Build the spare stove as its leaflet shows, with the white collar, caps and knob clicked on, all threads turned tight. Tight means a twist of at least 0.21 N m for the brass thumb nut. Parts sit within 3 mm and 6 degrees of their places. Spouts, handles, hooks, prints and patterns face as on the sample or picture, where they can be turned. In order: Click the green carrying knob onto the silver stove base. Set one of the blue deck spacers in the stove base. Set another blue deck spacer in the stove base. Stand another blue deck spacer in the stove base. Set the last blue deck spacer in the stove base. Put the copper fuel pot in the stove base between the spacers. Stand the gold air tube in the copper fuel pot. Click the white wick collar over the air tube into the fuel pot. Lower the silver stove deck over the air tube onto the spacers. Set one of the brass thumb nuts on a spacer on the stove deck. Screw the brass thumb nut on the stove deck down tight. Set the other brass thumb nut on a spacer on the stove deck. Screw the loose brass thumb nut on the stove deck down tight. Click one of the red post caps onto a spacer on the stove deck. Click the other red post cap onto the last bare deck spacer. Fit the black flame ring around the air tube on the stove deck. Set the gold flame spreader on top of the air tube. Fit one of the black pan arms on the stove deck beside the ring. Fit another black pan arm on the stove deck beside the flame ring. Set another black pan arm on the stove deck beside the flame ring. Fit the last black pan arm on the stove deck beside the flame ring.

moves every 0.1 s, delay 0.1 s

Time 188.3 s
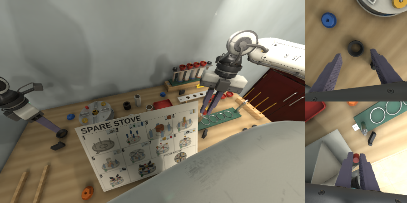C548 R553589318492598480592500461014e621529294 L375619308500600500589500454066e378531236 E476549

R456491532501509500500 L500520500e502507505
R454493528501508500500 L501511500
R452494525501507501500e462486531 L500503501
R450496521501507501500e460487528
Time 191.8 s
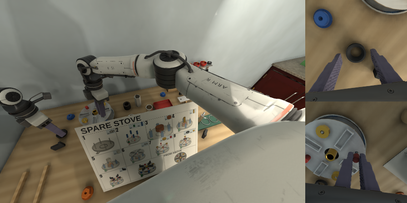C548 R432612326486598485574500432014e512536312 L376626308500600500589500454066e379534237 E476549

R500503499
R500506499
R500508499
R500509500 L500501500
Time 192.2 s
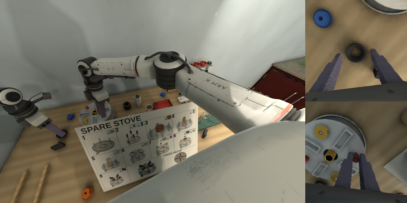C548 R432614326486598485574500432014e512537312 L376626308500600500589500454066e379534237 E476549

R500511500 L500507500
R500512500 L499513500
R500514500 L499515500
R500517500 L499514501
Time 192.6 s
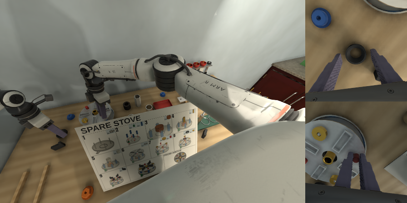C548 R432616327485598485574501432014e511539312 L375631308500600500589500454066e379536239 E476549

R500518500 L499509501
R500517500
hold
hold
L499501502
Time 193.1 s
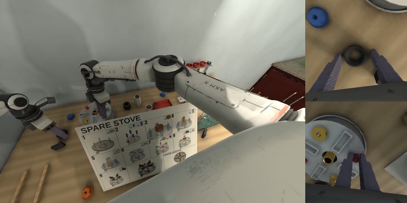C548 R432616327485598485574501432014e511539313 L375632308500600500589500454066e379537239 E476549

hold
L498502503
L498503504
hold
hold
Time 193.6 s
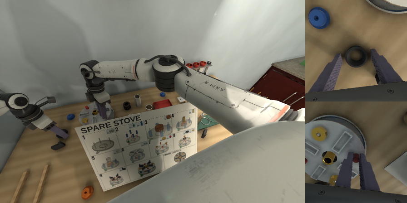C548 R432616327485598485574501432014e511539312 L375633309500600500589500454066e380538240 E476549

hold
R500510500
R500503500
R500500500
R500498500
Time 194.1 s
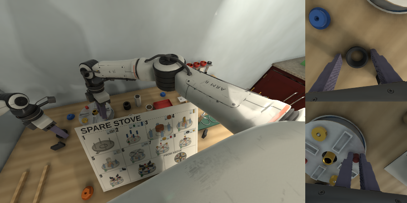C549 R432616326486598485574500432014e512538312 L375633308500600500589500454066e380537239 E476549

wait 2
R500497500500500500510 L500500500500500500460
L500500500500500500460
L500501500500500500460
hold
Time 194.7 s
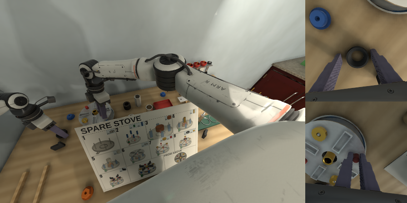C549 R432616326486598485574500432018e512538312 L375633308500600500589500454049e380537239 E476549

R500498500 L500500499500500500460
L500500500500500500490
R500501500 L500499500500500500490
R501495500 L500493500500500500490
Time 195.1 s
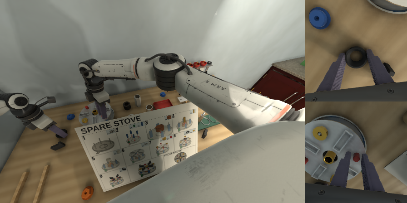C548 R432615326486598485574500432024e512538312 L375633308500600500589500454048e380537239 E476549

R502487500 L500485500
R508475501500501500500 L500472500
R517468503500501500510 L501460500
R533473505499501501500e539478521 L503452502e498474496
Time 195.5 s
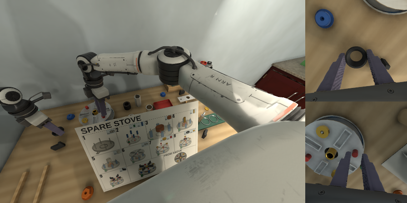C548 R436605327486598486573501432024e518532316 L375621308500600500589500454048e379532236 E476549

R545483506499502501500 L509450505
R552492508499502500500 L521456512
R553498508498502500500 L532467519
R553501509498502500500 L540481525
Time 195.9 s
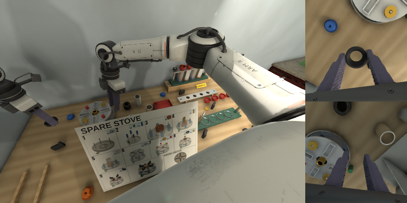C548 R457601330484598485571501429034e541527325 L384602314500600500589500454048e381523239 E476549

R554502509498502500500 L545492528
R554501508499502500500 L547499528e523497529
R553501508499502500500 L546501527e525499529
R553500508499502500500 L543505526e526502527
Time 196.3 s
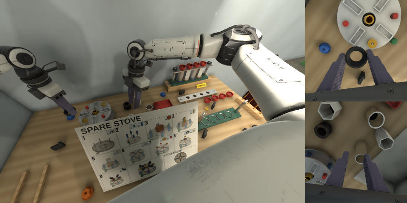C548 R481601334482597485568501427034e565526326 L404600326500600499589500454048e391522253 E476549

R553500508498502500500 L539512524
R552501508498502500500 L529520518
R552501508499502500500e544501485 L519524512
R552500508499502500500e543501482 L509521506
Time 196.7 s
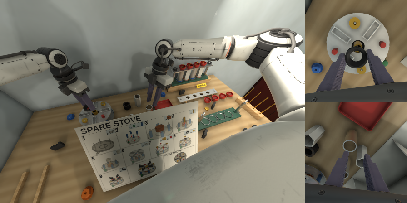C549 R504601337481597484566501425034e587527321 L417608334500600499589500454048e401527262 E476549

R552500508499502500500e540502480 L503513502
R553500508499502500500e538504478 L500506500
R553500508499502500500e536504476
R552500509499502501500e531502476
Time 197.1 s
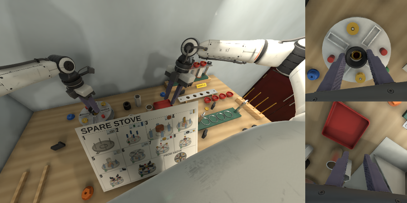C548 R528601341479596483563501423034e605529311 L418612334500600500589500454048e402529263 E476549

R552501508499502500500
R552500508499502500500
R553500509499502500500
R553501509499502500500
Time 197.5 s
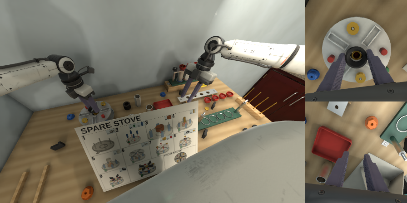C548 R551601345477596483561500421034e616531300 L418612334500600500589500454048e401529263 E476549

R552501508500502500500
R552500508500502500500
R552502508499502500500
R548511508499502500500
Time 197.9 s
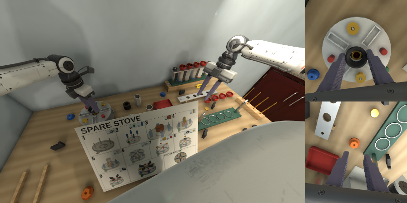C548 R575601348475595482558500419034e622532292 L418612334500600500589500454048e401529263 E476549

R542520507500502500500
R531531505
R520538503
R509538502
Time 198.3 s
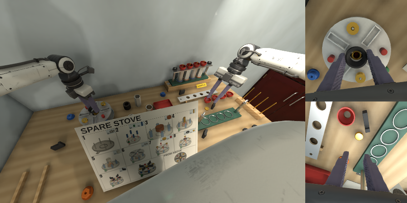C548 R589614351474595483557500418034e623534291 L418612334500600500589500454048e401529263 E476549

R502533501500501500500
R500523501
R500514500
R500506500
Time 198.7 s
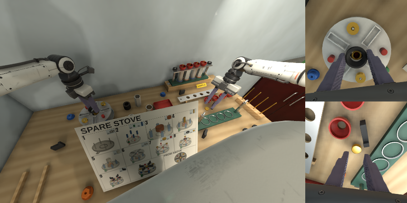C548 R590625351474595483556500417034e621536293 L418612334500600500589500454048e401529263 E476549

hold
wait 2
R500500500
L501499499
L501499498
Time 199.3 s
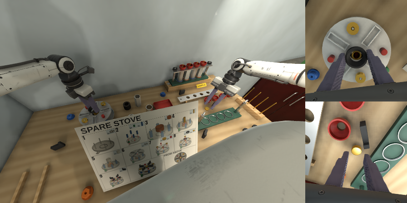C548 R590625351474595483556500417034e621536293 L418612334500600500589500454048e401529263 E476549

hold
hold
hold
R500501500500501500500 L500502500
R500503501500503500500 L500505500500501500500
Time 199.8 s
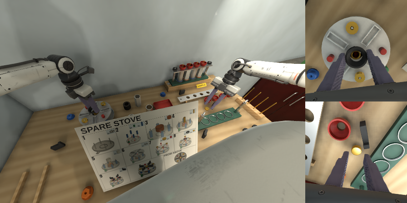C548 R590625351474595483556500417034e621536293 L418612334500600500589500454048e401529262 E476549

R500505501500505500500 L500507500
R500506501500506500500 L500507500
R501509500500506500500 L500507500
R501511500500505500500 L499508500
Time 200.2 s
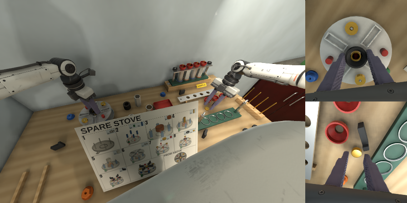C548 R590628351473595485549500413034e622536293 L418615334500600500588500453048e401531263 E476549

R500510500 L499508500
R500508501 L500507500
L500508500
L500508500500500501500
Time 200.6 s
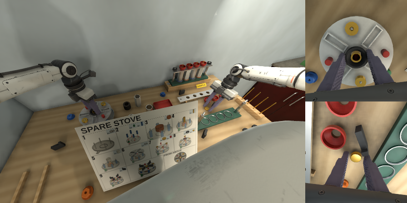C548 R590632352472595486547500412034e621537294 L418616334500600500588500453048e401532263 E476549

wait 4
R499501501
hold
R499501501
hold
hold
L500501500
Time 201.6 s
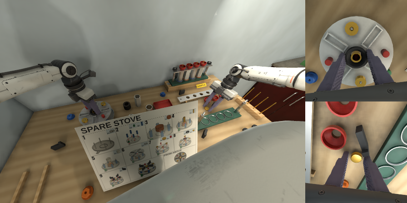C548 R590632352472595486547500412034e621537294 L418616334500600501588500453048e401531263 E476549

L500494500
L500488500
L500486499e499491499
Re499496501 L500492499e501494500
